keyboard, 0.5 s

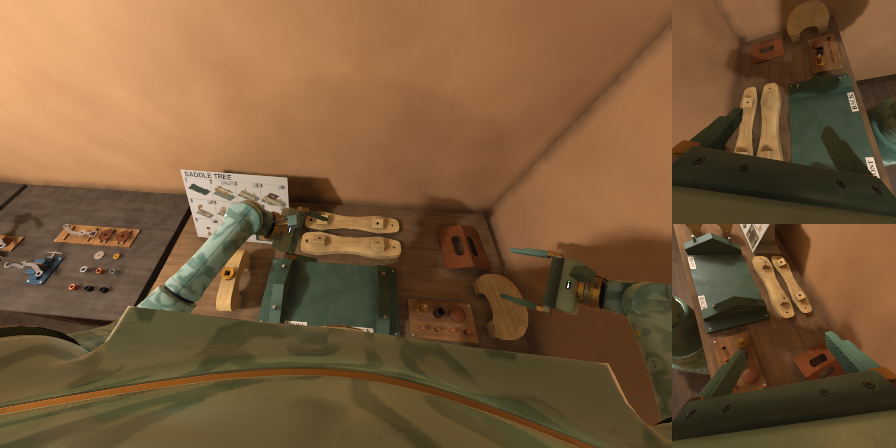R 449 548 206, -54 66 52, 31 -42 85, 110. L -53 561 315, 73 67 11, -25 42 -87, 110. Base. Camera 874, 0 84 55, 100 0 0

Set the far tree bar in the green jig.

B 31 -3 0.2
